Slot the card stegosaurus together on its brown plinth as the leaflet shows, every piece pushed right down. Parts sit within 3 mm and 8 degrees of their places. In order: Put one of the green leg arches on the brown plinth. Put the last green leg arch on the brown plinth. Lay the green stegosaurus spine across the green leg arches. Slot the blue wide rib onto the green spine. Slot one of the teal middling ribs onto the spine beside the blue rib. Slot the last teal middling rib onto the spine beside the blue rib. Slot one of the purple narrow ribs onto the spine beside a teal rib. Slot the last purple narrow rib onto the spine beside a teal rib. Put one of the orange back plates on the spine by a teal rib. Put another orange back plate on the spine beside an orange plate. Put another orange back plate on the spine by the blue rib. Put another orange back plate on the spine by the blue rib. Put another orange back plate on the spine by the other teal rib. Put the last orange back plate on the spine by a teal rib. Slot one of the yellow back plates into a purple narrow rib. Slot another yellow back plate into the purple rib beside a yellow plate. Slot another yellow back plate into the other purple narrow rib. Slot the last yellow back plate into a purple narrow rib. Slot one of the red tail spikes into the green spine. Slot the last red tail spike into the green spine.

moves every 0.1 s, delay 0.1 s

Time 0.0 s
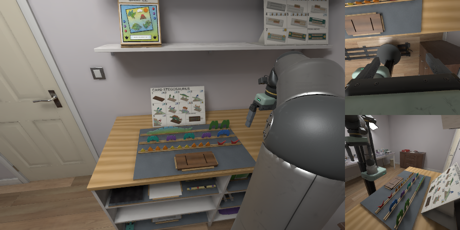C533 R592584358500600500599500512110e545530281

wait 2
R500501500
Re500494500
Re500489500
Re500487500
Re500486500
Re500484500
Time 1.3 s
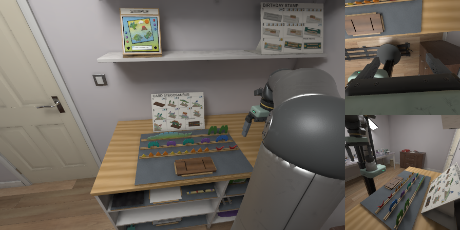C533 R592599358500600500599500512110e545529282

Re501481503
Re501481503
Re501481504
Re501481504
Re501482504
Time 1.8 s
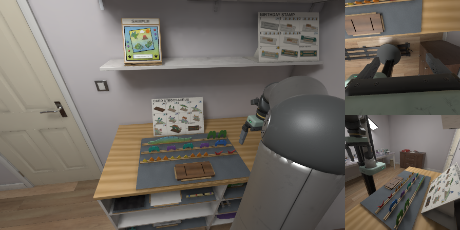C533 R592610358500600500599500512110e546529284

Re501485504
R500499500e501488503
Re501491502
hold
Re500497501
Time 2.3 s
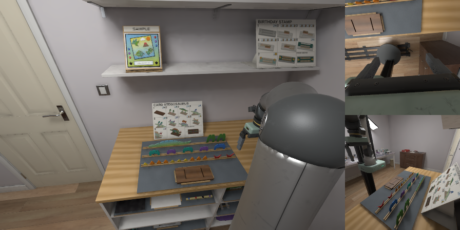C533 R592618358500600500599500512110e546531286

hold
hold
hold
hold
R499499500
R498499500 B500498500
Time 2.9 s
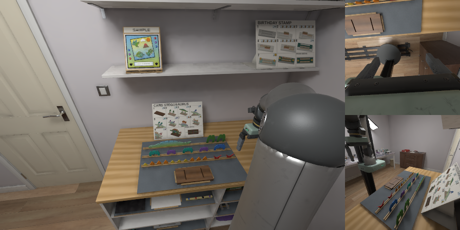C533 R592618358500600500599500512110e546531286

R497500500 B500497500
R496500500 B500496500
R494500499 B500494500
R493500499 B500493500
R493500499 B500492500
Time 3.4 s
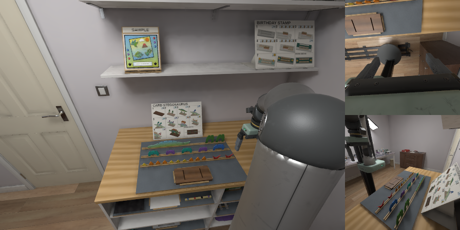C533 R589618358500600500599500512110e545531284

R490499499 B500491500
R489500499 B500490500
R489500498 B500488500
R488500498 B500487500
R487500498 B500487500
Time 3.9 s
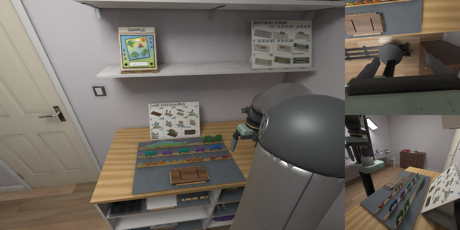C533 R583618357500600500599500512110e544530282

R486500499 B500486499
R485499499 B500485499
R486500498 B500485500
R484500498 B500485500
R483500498 B500484500
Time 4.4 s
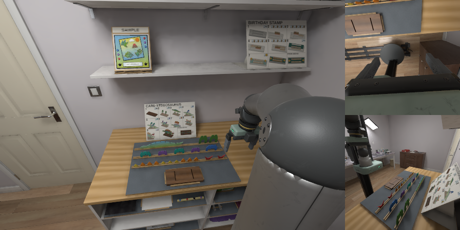C533 R575618356500600500599500512110e542529278

R484500498 B500484500
R484500498 B500484500
R483500498 B499484500
R484500498 B499483500
R485499498 B501484500
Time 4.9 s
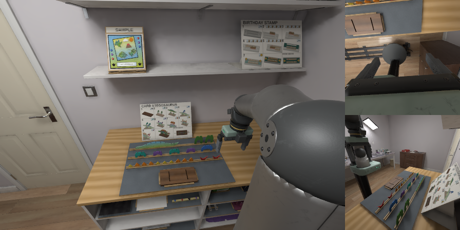C533 R566618355500600500599500512110e540528275

R484500500 B501484500
R485500499 B499485500
R487500497 B499485500
R486500498 B500486499
R486500500 B500487499
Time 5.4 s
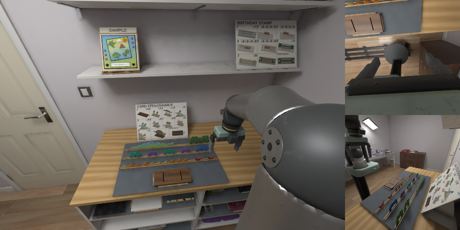C533 R558618354500600500599500512110e539528272

R488499498 B500488500
R489500498 B500489500
R489501499 B500490500
R490500499 B500491500
R492500499 B500492500
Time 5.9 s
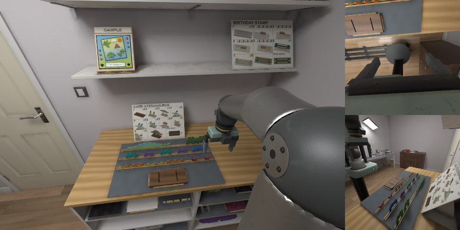C533 R552618353500600500599500512110e538527270

R494500499 B500493500
R495500499 B500494500
R496500500 B500496500
R497500500 B500497500
hold
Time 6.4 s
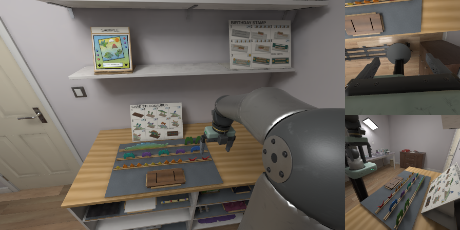C533 R549618353500600500599500512110e538527269

hold
hold
R498501509500498500460
R497503519500495500460
R494510531500487500460
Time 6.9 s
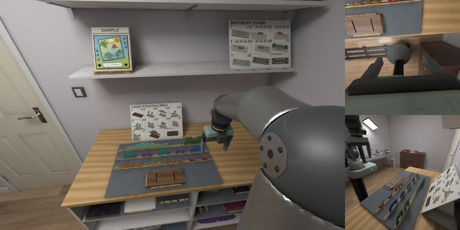C533 R548619357500600500599500516070e537528273

R492517540500478500460
R491523546500474500460
R491525547500472500500
R491526547501471500500
R491527548501472500500
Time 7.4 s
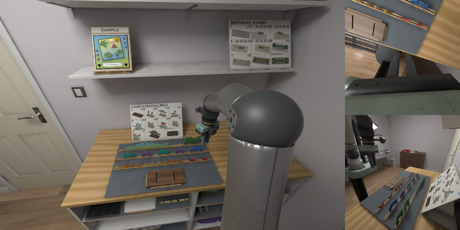C533 R543631382500600499579500561015e538536300

R491527548501472500500
R491528549501471500500
R491529548501471500500
R491530548501472500500
R491531548501472500500
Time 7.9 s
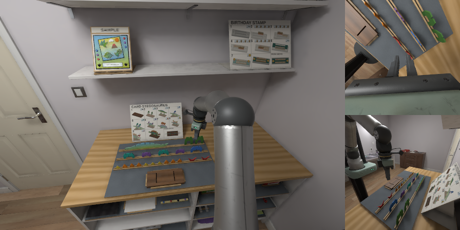C533 R538647409500600499536501593015e540553326

R491531548501472500500
R492531546501473500500
R493530542501476500500
R494526535501484500500
R495522526501491500500
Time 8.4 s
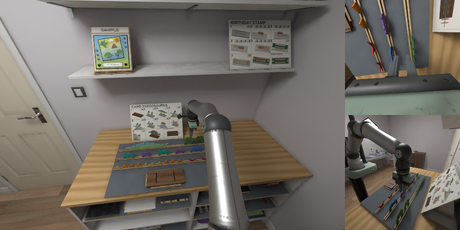C533 R534664432500600499491501600015e540581345

R497516515
R499511507
R500505503
R501502501
hold
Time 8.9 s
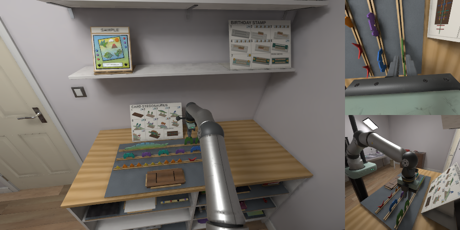C533 R533669436500600500488500599015e539589349

hold
R500507500
R500515500
R501521500
R501521501
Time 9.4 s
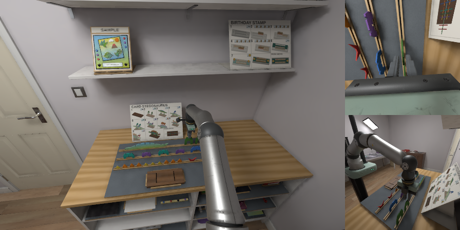C533 R533675436500600500488500599015e539591350

R501517501
R500511500
R500505500
R500502500500500500485
hold
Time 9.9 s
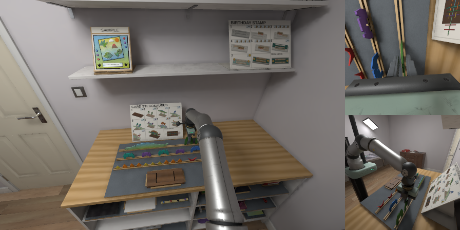C533 R533680437500600500488500599003e539594351

hold
hold
R500498500
R500488500
R499477498500501500500
R494469491500506500500
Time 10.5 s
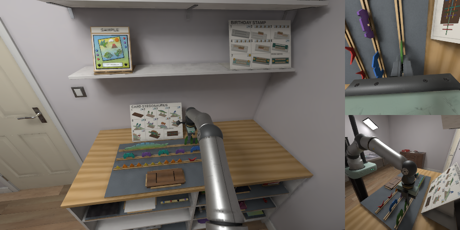C533 R533675436500600500489500599003e539591350

R487467483500513500500
R478472473500520500500
R472480465499525500500
R469486461499527500500
R469490460499527500500
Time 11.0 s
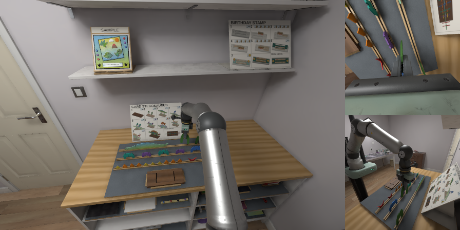C533 R521662421500600500528500596003e533568338

R468493459499526500500
R467496459500527500500
R467499458500527500500
R467501458499527500500
R467502458499527500500
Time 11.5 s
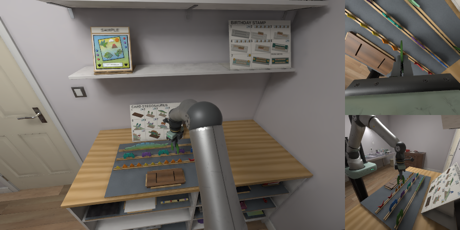C533 R502660397500600500572500569003e521553323

R467504458500527500500
R467507457500527500500
R468510458499526500500
R470513461499524500500
R473515466500520500500
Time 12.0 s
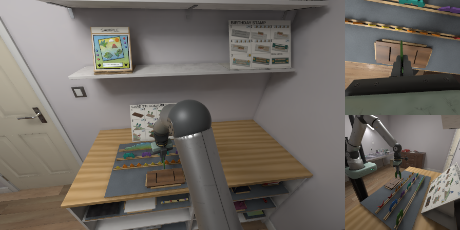C533 R485665374500600500597500525003e509546311

R479518474500513500500
R487519483500507500500
R493516491
R497511497
hold
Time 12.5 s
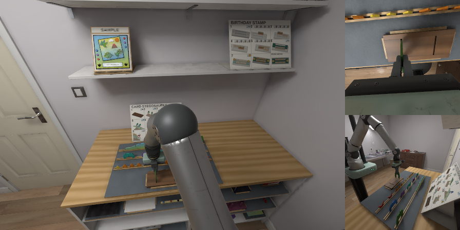C533 R478673366500600500599500512003e503548310

R500502500
hold
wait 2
R500501501
R500503501500501500500
R500505500
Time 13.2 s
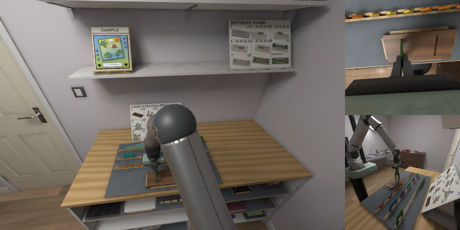C533 R478674366500600500599500512003e503549311

R500505500
R500505500
R500505500
R500506500
R500505500
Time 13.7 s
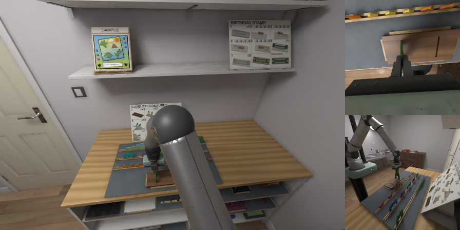C533 R478677366500600500599500512003e502550312

R500504500
R500503500
hold
hold
R500500500
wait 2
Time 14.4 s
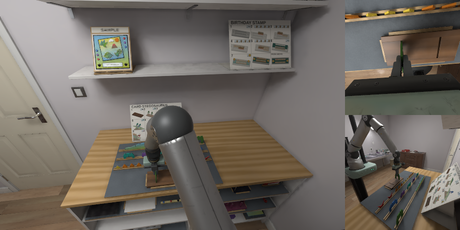C533 R478679366500600500599500512003e502551313

hold
R500500500500500500511
hold
hold
hold
R500495500
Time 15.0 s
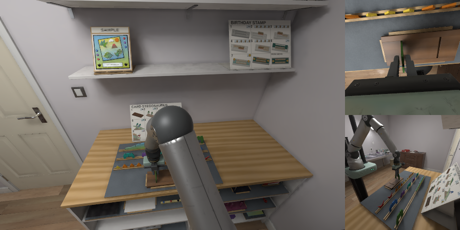C533 R478679366500600500599500512014e502551313

R500481500
R506473505500497500500
R520478519500490500500
R532486532499483500500
R538491537499477500500
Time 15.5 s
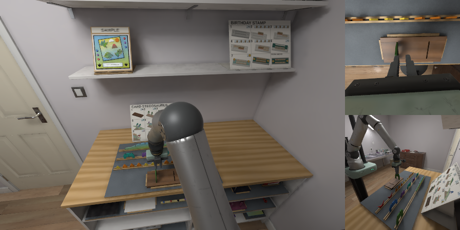C533 R486668373500600500597500526014e509547312

R540494538500474500500
R541496539500473500500
R542497540500473500500
R542498540500473500500
R541499540501473500500
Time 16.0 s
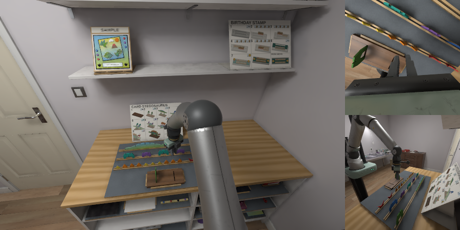C533 R509666395500600499571500570014e525553325

R541499540501473501500
R542499540500473500500
R542500540500473500500
R541501540501473500500
R542502540501474500500
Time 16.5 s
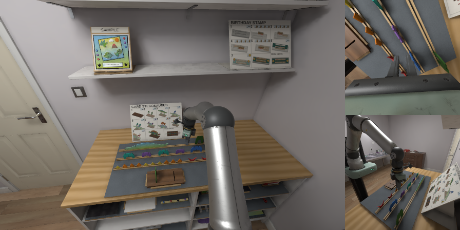C533 R532666418500600500526500597014e540567337

R541503538500475500500
R537504536500478500500
R533505532501483500500
R527506526501489500500
R519507519501495500500
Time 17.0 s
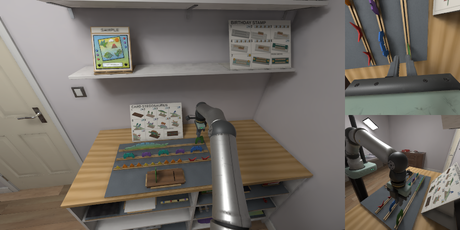C533 R551668436500600499490501599014e550590348

R510508510
R504507504
hold
hold
R500500500500499500500
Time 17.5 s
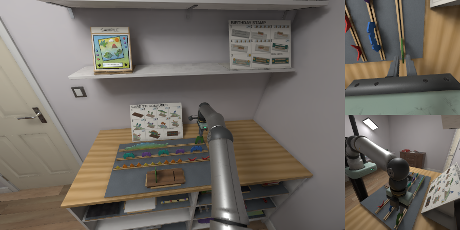C533 R554671439500600500489500599014e550596350

hold
hold
R500506500
R500513501
R500518501
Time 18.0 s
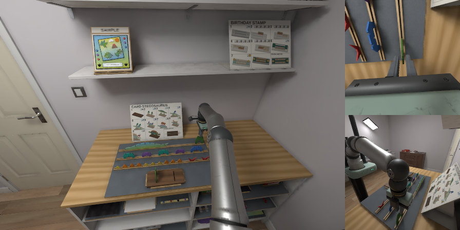C533 R554673439500600500488500599014e550598351

R500519500
R501515500
R501510500
hold
R500501500500500500486
